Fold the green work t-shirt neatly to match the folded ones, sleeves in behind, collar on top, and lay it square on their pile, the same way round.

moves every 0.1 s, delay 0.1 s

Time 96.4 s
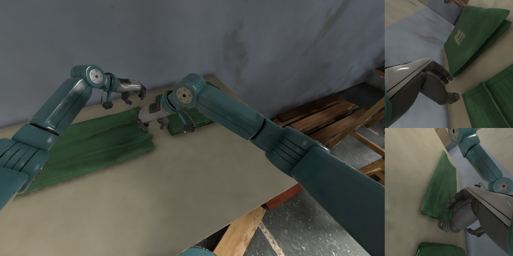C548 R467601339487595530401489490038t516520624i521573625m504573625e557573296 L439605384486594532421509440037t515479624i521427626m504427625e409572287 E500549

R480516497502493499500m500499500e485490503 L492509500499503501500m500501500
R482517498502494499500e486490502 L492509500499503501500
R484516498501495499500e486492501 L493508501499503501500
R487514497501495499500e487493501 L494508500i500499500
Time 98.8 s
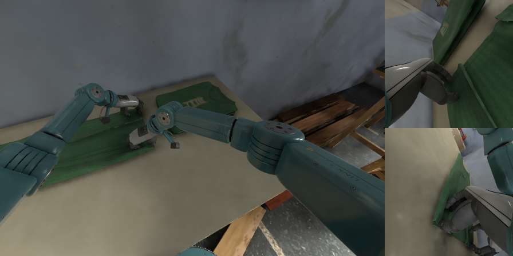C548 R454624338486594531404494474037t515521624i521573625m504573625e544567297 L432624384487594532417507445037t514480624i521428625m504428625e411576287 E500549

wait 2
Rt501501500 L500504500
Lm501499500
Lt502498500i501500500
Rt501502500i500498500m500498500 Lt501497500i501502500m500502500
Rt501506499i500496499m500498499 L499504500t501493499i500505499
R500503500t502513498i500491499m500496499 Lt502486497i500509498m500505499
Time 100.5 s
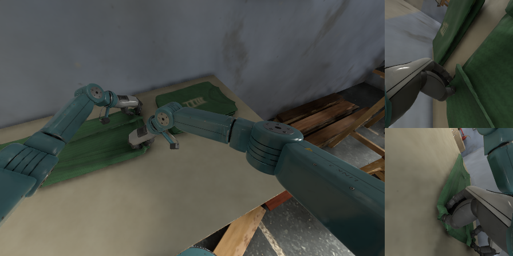C548 R454624337485594531404494474009t515537622i521559624m504562624e544568296 L432624383487594532417507445009t516463622i521440624m504438624e411576287 E500549

R500502501t500497501m500499500 Lt500499500i500503500m500502500
R500502501t500496501i500502501 L498503499
Rm500500501 L498504499t500499500m500502500
R499502501t501500500i500499500m500499500 L498504499t501496499i500504499m500503500
Rt501505499i500496499m500497499 Lt501495499i500505499
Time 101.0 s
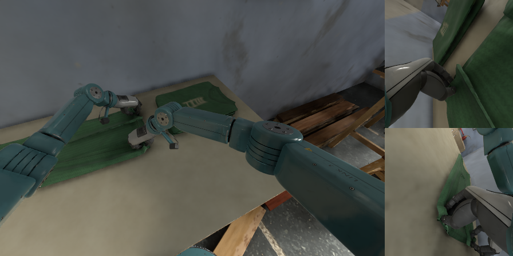C548 R453624337486594531404494474010t515535623i521560624m504562625e543567296 L432624383487594532417507445008t515463622i521441624m504439624e411576287 E500549

R499503500t502513496i500492497m500495498 L497504499t501488496i499509497m500505498
Rt502517494i499489496m500494498 Lt501487496i499510497m500505498
Rt503522490i499485494m500492497 Lt502482492i499514494m500507497
R499502500i499485494 L498503499
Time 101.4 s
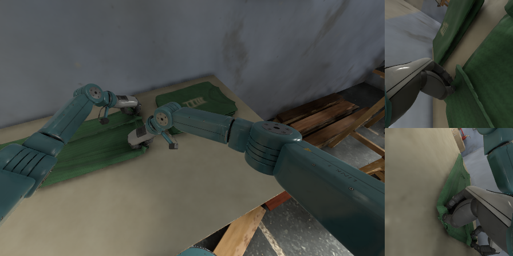C548 R453624337486594531404494474002t515541622i521557624m504558623e543567296 L431624383487594532417507445002t515459622i520442624m504442624e411576286 E500549

Rt504524488i499482492m501492497 Lt503477489i500519492m501508497
R499502500t504525488i499481492 L497504499
Rt504525487m501492497 L498504498t503476487i498520491m501509496
R499502500t505527486i500480491m500491496 L498505498t503474487m500511496
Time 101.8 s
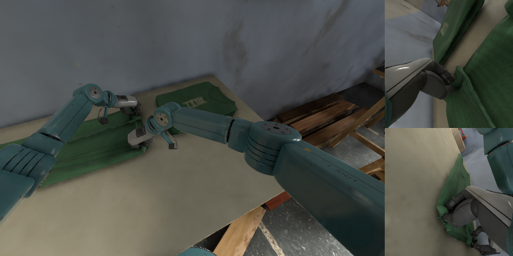C548 R453624337486594531404494474000t514541622i520556624m504556623e543567296 L431624383487594532417507445000t516458622i525445624m504443624e410576286 E500549

Li495518492
Ri499480491m500491496 Li498520491
Rt505528486 Lt506473486i499521491m501511495
Ri498479491m501491496 Lt506472486
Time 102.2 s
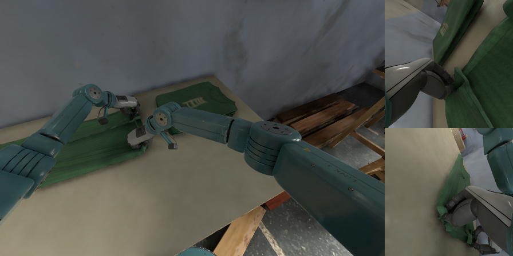C548 R452624337485594531404494474000t515541622i523555624m504555624e543567296 L431624383487594532417507445000t514458622i522445624m503444625e410576286 E500549

Rm501490496 L498504499i498521490m501511495
Rt505528486
Rt505529485i497480490m500490495 Lt507471485i499522489
R500503501m500490495
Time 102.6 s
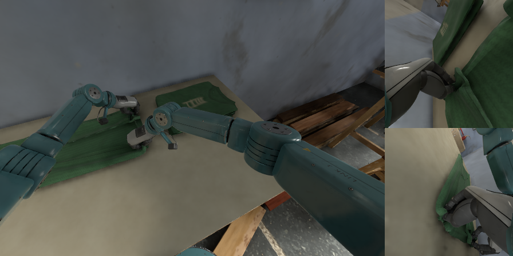C548 R452624337485594531404494474000t513542622i522554625m504555624e543567296 L431624383487594532417507445000t513458622i520445625m503444625e410576286 E500549

hold
R499500500i498479490 L498502499m502511495
R499496500 L497498499
R498491499 L496493499
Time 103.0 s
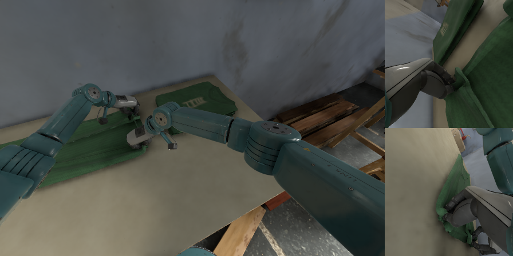C548 R452623337486594531404494474000t513542622i521554625m503554624e543567296 L431623382487594532417507445000t514458622i522445625m504445625e410576286 E500549

R497488498m501490495 L496488499
R496486498 L496485499
R495485498t506530484i498479489 L495485498
R495484497t507530485 L494485498
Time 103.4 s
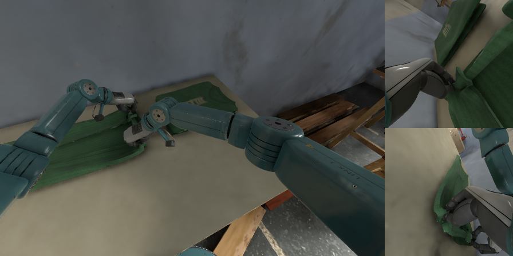C548 R451618336486594531404494474000t513542622i521554625m503554624e543564297 L429618382486594531417506445000t514458622i522445625m504445625e407575285 E500549

R494484497500500502500 L494484498
R493483496500500503500 L494482497500500501500
R493483496499500503500m502489495 L492482497501500501500
R491481496499500503500t507530484 L490482496
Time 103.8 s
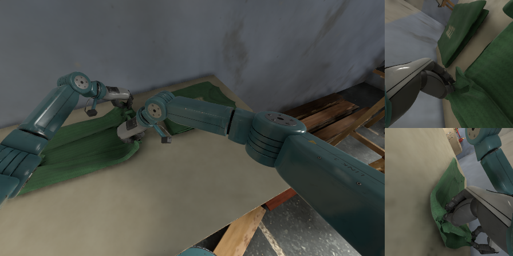C548 R448610334483594531404491475000t513542623i521554625m503554624e543562298 L426610381485594532417506445000t514458622i522445625m504445625e404573284 E500549

R490481495500500503500e498487504 L489482495
R489481495500500503500i498478489e498483505 L489481495501500500500
R489481495500500503500e497485504 L488481495
R489481494499500503500i498478489e496489501 L487481495501500501500
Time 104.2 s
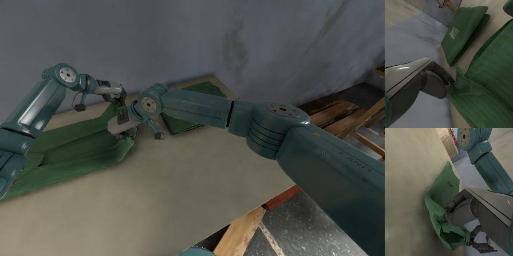C548 R443602332479593531404486475000t513542623i522554625m504554624e542556299 L421602378485593533417507445000t514458622i522445625m504445625e399570282 E500549

R489480494499500503500 L487480495
R488480494500500504500 L488480494
R488481494500500504500 L488481494
R488481495499500504500e494490501 L488481494501500500500
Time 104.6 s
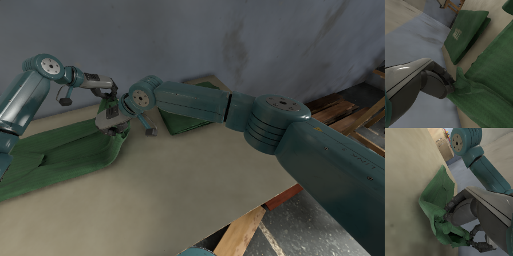C548 R438594330474592530405481475000t513542623i521554625m504554624e540553299 L416594376485593534417506445000t514458622i522445625m504445625e395567281 E500549

R488481495499500503500e494485501 L487481494
R488482494499500503500e494486500 L487482494
R488482494499500503500 L487482495501500501500
R488483495500500503500 L488482495
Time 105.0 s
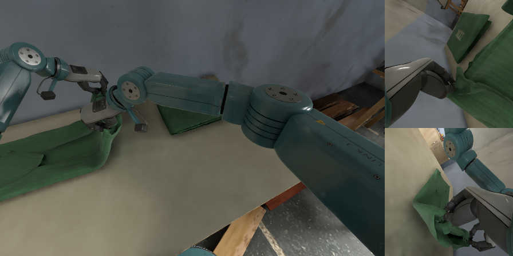C548 R433586327470591529406477475000t513542623i521554625m504554624e537547299 L410586374484592535417507445000t514458622i522445625m504445625e392564279 E500549

R488484495500500503500 L488483495
R489484495499500503500 L488485495
R489485495499500503500e495491498 L489486495
R490486495500500503500e495487499 L489486495501500500500
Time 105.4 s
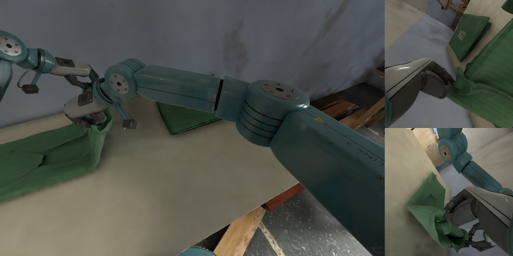C548 R428579325466590528407473475000t513542623i521554625m504554624e534544298 L405579372484592536417507445000t514458622i522445625m504445625e389561278 E500549

R490487495500500503500e494488499 L490487495
R491488496499500503500 L491488496
R492490497 L491489496500500501500
R493491497500501502500 L492490496
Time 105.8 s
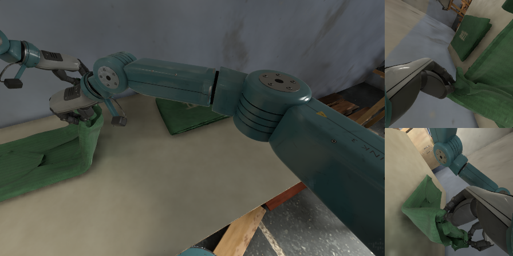C548 R424574323463589527408469476000t513542623i521554625m504554624e532541298 L401574370484592537417507445000t514458622i522445625m504445625e387559277 E500549

R492491496 L493491497
R495494497500500501500 L495494498
R498497499
hold
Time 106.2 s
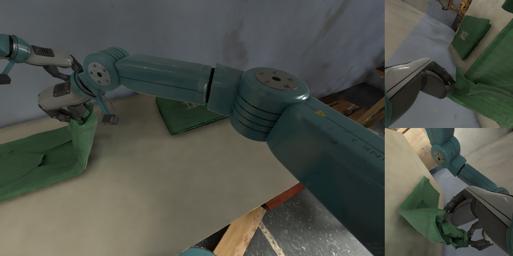C548 R422571322462588527408468476000t513542623i521554625m504554624e530540297 L399571369483592537417507445000t514458622i522445625m504445625e387558276 E500549

hold
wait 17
B499502500
B496509500
B490522500
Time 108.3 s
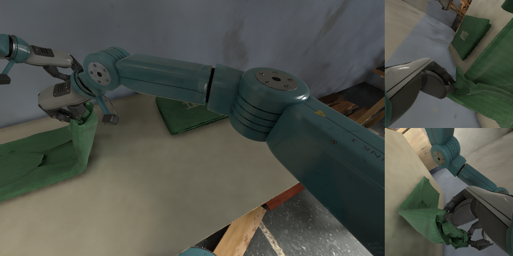C549 R421571322461588527409467476000t513542623i521554625m504554624e529540297 L399571369483592537417507445000t514458622i522445625m504445625e386558276 E500549

B484536499
B480546499
L498500499 B479549499
B480546499
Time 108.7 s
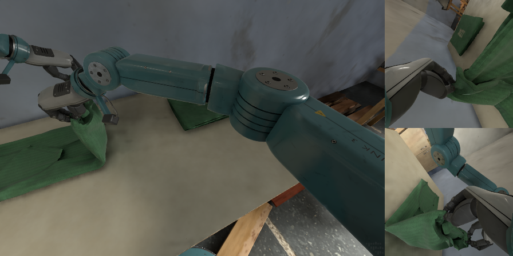C548 R422571322462588528408468476000t513542623i521554625m504554624e530540297 L399571369483592537417507445000t514458622i522445625m504445625e387558277 E500549

B483538499
B488525500
B495511500
hold
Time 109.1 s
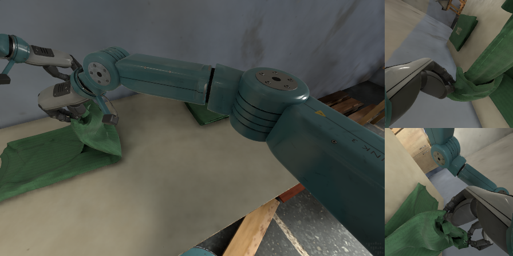C548 R422571322462588528408468476000t513542623i521554625m504554624e531540297 L399571369484592537417507445000t514458622i522445625m504445625e387558277 E500549

hold
hold
hold
hold
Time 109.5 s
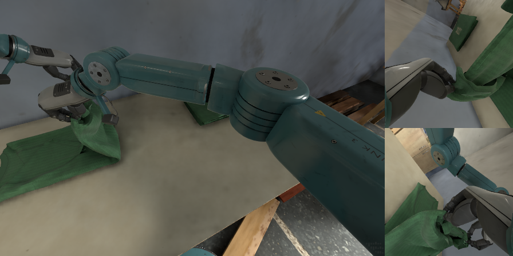C548 R422571322462588528408468476000t513542623i521554625m504554624e530540297 L399571369483592537417507445000t514458622i522445625m504445625e387558277 E500549

hold
hold
hold
hold
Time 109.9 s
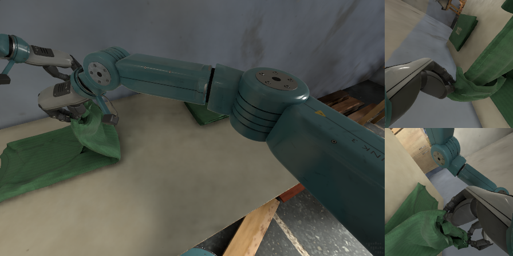C548 R422571322462588528408468476000t513542623i521554625m504554624e530540297 L399571369483592537417507445000t514458622i522445625m504445625e387558276 E500549

hold
hold
R500496500 L500496500501500499500
R500491500501500500500 L500491500502500497500
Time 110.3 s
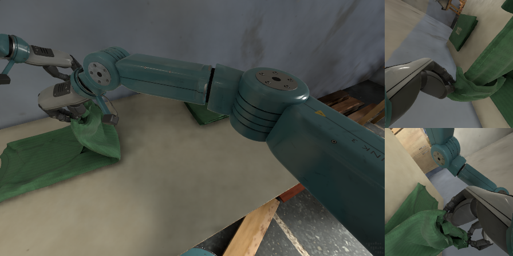C548 R422571322462588528408468476000t513542623i521554625m504554624e530539297 L399571369484591537417508445000t514458622i522445625m504445625e386558276 E500549

R500488500 L499487499504500496500
R500486499501501501500 L499486499504500495500
R500484499502501501500e503486501 L499485499504500495500
R500483500502500501500e502481500 L499483500505499494500
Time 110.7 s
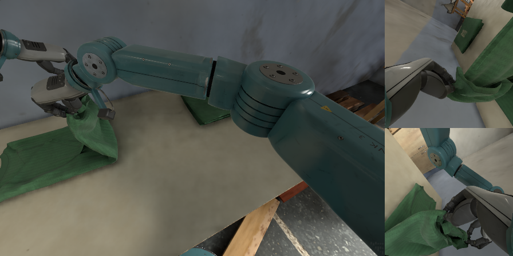C548 R422564322461587530409467476000t513542623i521554625m504554624e531535297 L399565369490590542418516446000t514458622i522445625m504445625e385557275 E500549

R501483500501500501500 L500482499505499494500
R500482500501501501500 L500482499505500494500
R500484500502501501500 L500483500505500495500
R500485500 L499485500504500495500
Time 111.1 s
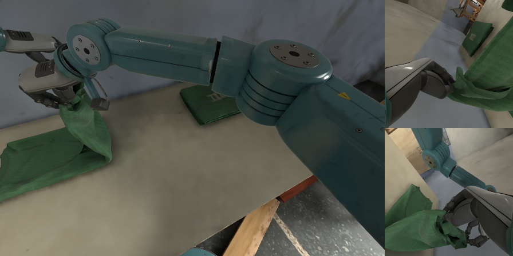C548 R422557322460586532409467476000t513542623i521554625m504554624e531529297 L399557369497587549420527447000t514458622i522445625m504445625e384557274 E500549

R500487499501500501500 L499488499504500496500
R500489499 L499490499503500497500m500512494
R500494500501500500500 L500494500502500498500
Lt506471485
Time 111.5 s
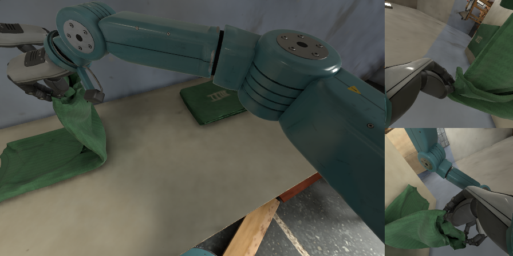C548 R422553322460585533409467476000t513542623i521554625m504554624e532527297 L399553368501585552421533448000t514458622i522445625m503446625e384557274 E500549

hold
hold
R500500499 Lt506470484
Li497523489
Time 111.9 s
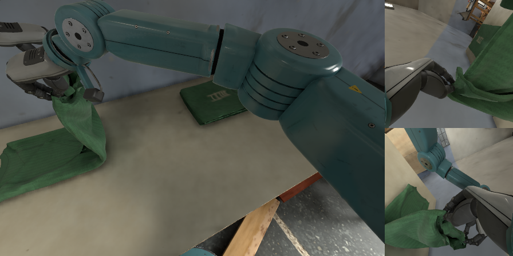C548 R422553322460585533409467476000t513542623i521554625m504554624e531527297 L399553369502585552421534448000t514458622i522445625m502446625e384557274 E500549

hold
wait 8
R501500501
R502500501 L501500501 B500501500
R502500501 L502500501 B499502500
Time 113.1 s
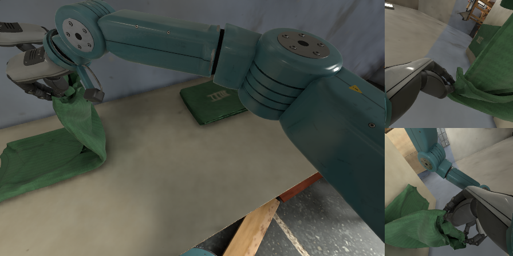C548 R422553322460585534409467476000t513542623i521554625m504554624e532527297 L399553369502585552421533448000t514458622i522446625m502446625e384557274 E500549

R502500501 L503500501 B498503500
R503500501 L504500501 B498503500
R505500502 L505500502 B498504500
R506500503 L506500503 B498505500
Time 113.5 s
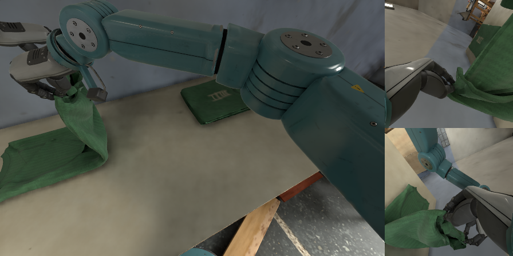C548 R423553323460585534409467476000t513542623i521554625m504554624e533527298 L401553369502585552421534448000t514458622i522446625m502446625e385557275 E500549

R506500503 L505500503 B498505500
R505500502 L506500503 B498506500
R507500503 L507500503 B497507500
R508500504 L507500503 B496507500
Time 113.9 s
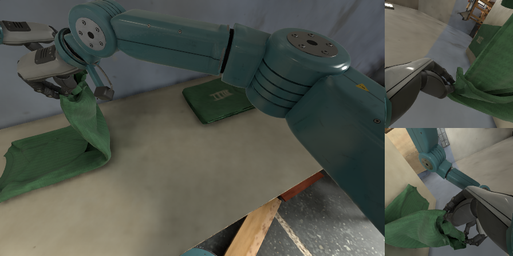C548 R426553324460585533409467476000t513542623i521554625m504554624e536528298 L404553371502585552421533448000t514458622i522446625m502446625e386557276 E500549

R508500504 L508500503 B496507500
R509499504 L510499504 B496508500
R510499505 L510500505 B496509500
R510500504e510498503 L509500505 B496510500
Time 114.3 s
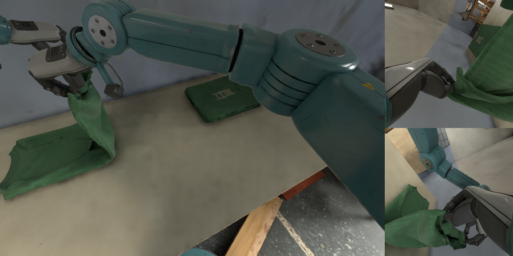C548 R430553326460585534409467476000t513542623i521554625m504554624e539528300 L407553372502585552421533448000t514458622i522446625m502446625e387557277 E500549

R510500504e509499503 L510500505 B496510500
R511500505e509500503 L511500505 B495510500
R512500506e510501503 L512500506 B495511501
R512500506e510501503 L512499505 B495512501
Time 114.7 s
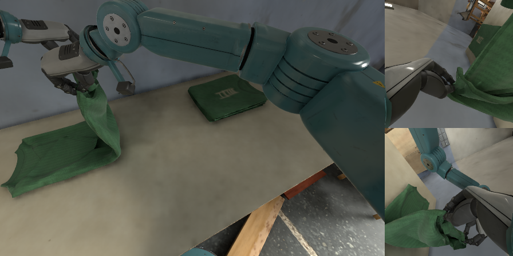C548 R435553328460585534409467476000t513542623i521554625m504554624e544528301 L412553375502585552421533448000t514458622i522446625m502446625e389557280 E500549

R512500506e510501503 L512500506 B494512500
R513500506 L513501506 B494512500
R514499505 L515499506 B494512500
R514500506 L514499506 B494513500
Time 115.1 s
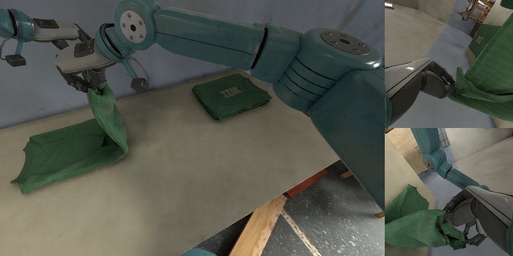C548 R439553330460585534409467476000t513542623i521554625m504554624e548528302 L417553377502585552421533448000t514458622i522446625m502446625e392557282 E500549

R514501507 L514500507 B494514500
R515501507 L514501507 B494514500
R515500507 L515500507 B493514500
R516499507 L516499507 B493514500
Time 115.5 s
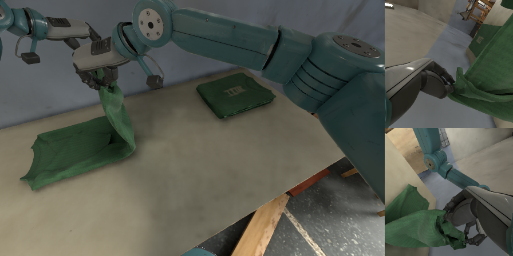C549 R446553333460585534409467476000t513542623i521554625m504554624e554530303 L424553380502585552421533448000t514458622i522446625m502446625e395557285 E500549

R516499507 L516499506 B493514500
R516500507 L516500507 B493515500
R516501508 L516500508 B493515500
R515500508e513500500 L516500508 B493515500
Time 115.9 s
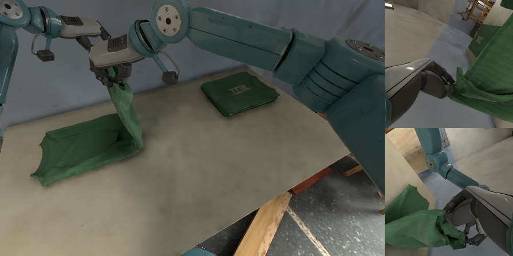C548 R453553337460585534409467476000t513542623i521554625m504554624e560532304 L431553383502585552421533448000t514458622i522446625m502446625e399557288 E500549

R516500507 L516500508 B493515500
R517499507 L517500507 B493516500
R516500507 L516500507 B493516501
R516500508 L516500507 B493516501
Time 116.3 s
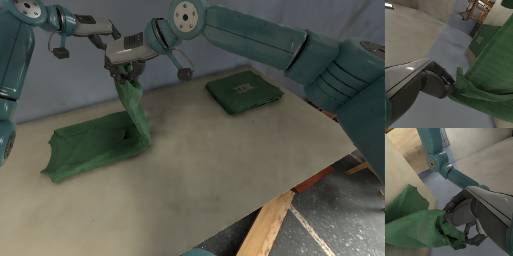C548 R460553340460585534409467476000t513542623i521554625m504554624e565533304 L438553386502585552421533448000t514458622i522446625m502446625e404556291 E500549

R517500508 L517500508 B493515500
R517500508 L517500508 B493515500
R517500507 L517500508 B492516500
R516500508 L516500507 B492516500
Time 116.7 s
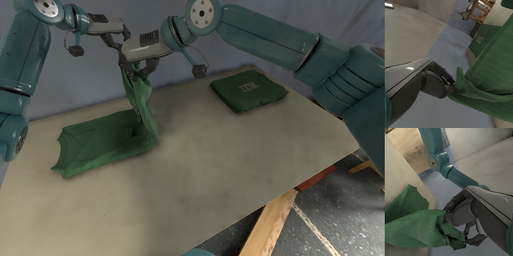C549 R467553343460585534409467476000t513542623i521554625m504554624e570534303 L445553390502585552421533448000t514458623i522446625m502446625e408555294 E500549

R516500507 L516499507 B493515500
R517500508 L517499508 B493515500
R517500508 L517500508 B493515500
R516500507e511499498 L516500507 B493515500
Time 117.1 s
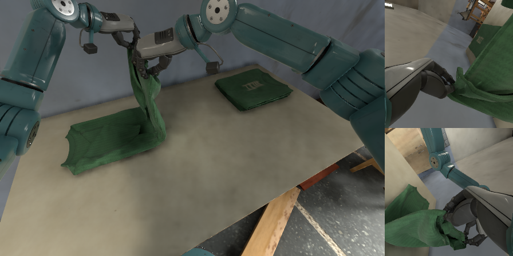C549 R474553346460585534409467476000t513542623i521554625m504554624e574536303 L452553393502585552421533448000t514458623i522446625m502446625e414553297 E500549

R515500507 L515500507 B493515500
R516500508 L516500507 B493515500
R515500507 L515500507 B494514500
R514499506 L515499506 B494513500
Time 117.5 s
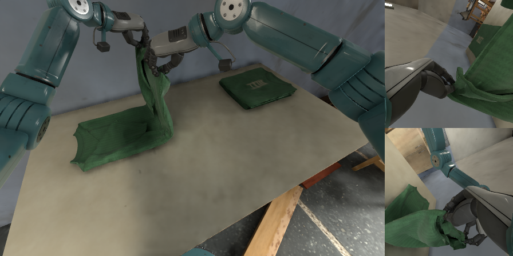C548 R480553349460585534409467476000t513542623i521554625m504554624e578536303 L458553396502585552421533448000t514458623i522446625m502446625e419552299 E500549

R514500507 L515500507 B494513500
R514501506 L515500506 B494513501
R514500506 L513500506 B494513501
R514500506 L513500506 B494513500
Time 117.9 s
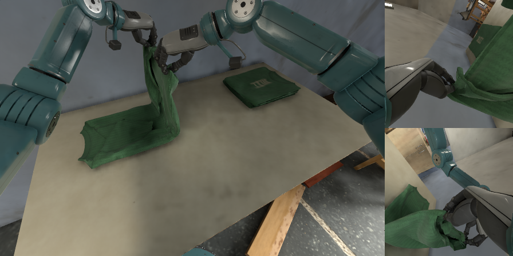C548 R486553352460585534409467476000t513542623i521554625m504554624e581538302 L464553398502585552421533448000t514458623i522446625m502446625e424550301 E500549

R513500506 L513500506 B494512500
R512500506 L512499506 B494512500
R512500506 L512499505 B495511500
R511500505 L511500505 B495511500
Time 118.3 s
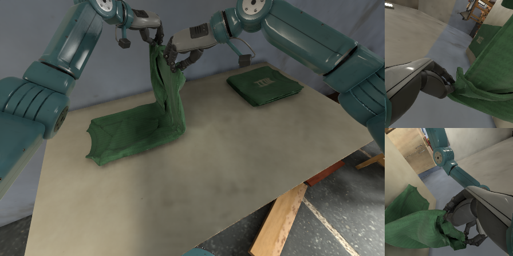C548 R491553354460585534409467476000t513542623i521554625m504554624e583538302 L469553401502585552421534448000t514458623i522445625m502446625e429547303 E500549

R511500505 L512501505 B495510500
R510500504 L510500505 B496510500
R510500504 L510499504 B496509500
R510500505 L509500505 B496508500
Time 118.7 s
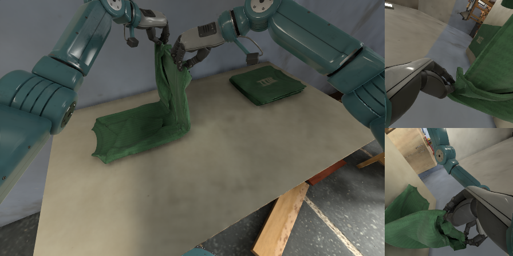C548 R496553356460585534409467476000t513542623i521554625m504554624e585539301 L474553403502585552421533448000t514458623i522445625m502447625e434545303 E500549

R509499504 L509500504 B496508500
R508499503 L508499503 B497508500
R506500503e503497499 L507500503 B497507500
R506501504 L506500504 B497506500
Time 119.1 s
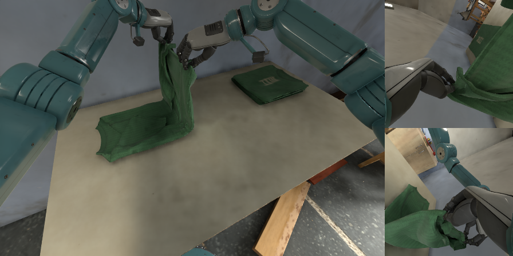C548 R500553358460585533409467476000t513542623i521554625m504554624e586539300 L478553405502585552421533448000t514458623i522445625m502447625e438541304 E500549

R507500503500501500500 L507499503 B497505500
R506500502 L506499502 B498505500
R504500502 L504501502 B498504500
R503500502 L503500502 B498504500
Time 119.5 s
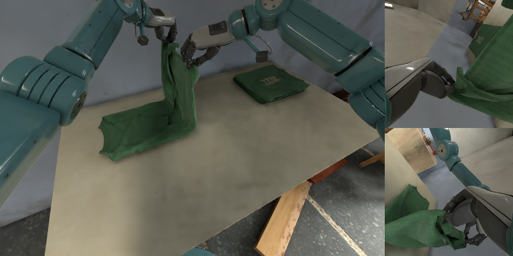C548 R502553359460585534409467476000t513542623i521554625m504554624e587539300 L480553406502585552421533448000t514458623i522445625m502447625e442539304 E500549

R504500501 L504499501 B499503500
B499502500
R502500501 L501501501 B499501500
L501501501
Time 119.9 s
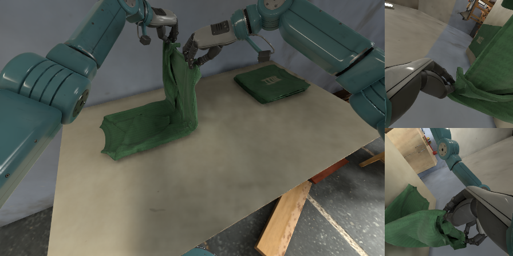C548 R503553359460585534409467476000t513542623i521554625m504554624e587539300 L481553406502585552421534448000t514458623i522445625m502447625e443538304 E500549

hold
hold
hold
hold
hold
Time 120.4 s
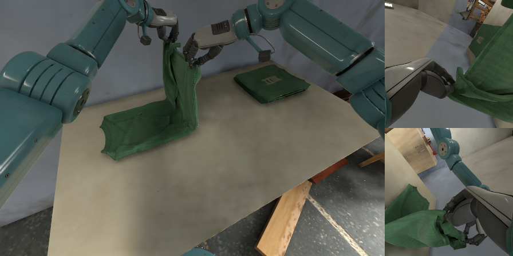C548 R503553360460585534409467476000t513542623i521554625m504554624e587539300 L481553406502585552421534448000t514458623i522445625m502447625e443538304 E500549

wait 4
R495501498500500499500 L495501498
R490502495 L489502496
R486503494500500498500 L485503494499500500500
R485503493500500498500 L485503493
